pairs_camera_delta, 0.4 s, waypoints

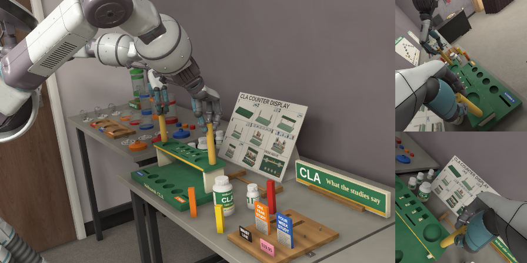R 37 -18 1671, 10 95 29, 64 -28 71, 13, tips 21 40 153, 33 71 154, 10 76 154. L -152 -90 1981, 11 95 29, -40 -23 89, 14, tips 22 -40 153, 34 -74 154, 8 -75 154. Base. Camera 744, -10 -95 -29

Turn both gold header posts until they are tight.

R: position x=+0 y=-1 z=+2 rotation rx=+3.0 ry=+27.2 rz=+8.0 grip=-13 thumb thumb_x=+2 thumb_y=+27 thumb_z=-10 index index_x=-3 index_y=-13 index_z=-5 middle middle_x=-1 middle_y=-15 middle_z=-7 | L: position x=+0 y=+0 z=+1 rotation rx=+3.4 ry=+27.0 rz=+8.6 grip=-13 thumb thumb_x=+1 thumb_y=-27 thumb_z=-10 index index_x=-2 index_y=+13 index_z=-5 middle middle_x=-1 middle_y=+13 middle_z=-6 | base forward=+0 left=+0 turn_left=+0.0
